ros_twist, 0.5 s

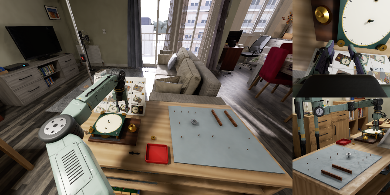R 832 51 129, 0 0 -100, 15 99 0, 42. Base. Camera 243 -14 606, 82 -13 -56, -16 -99 0

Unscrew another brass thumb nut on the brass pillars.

twist: {linear: {x: 0.000, y: -0.002, z: -0.037}, angular: {x: 0.00, y: 0.00, z: -0.21}}
gripper: {position: 0.042}
cmd_vel: {linear: {x: 0.000, y: 0.000}, angular: {z: 0.000}}
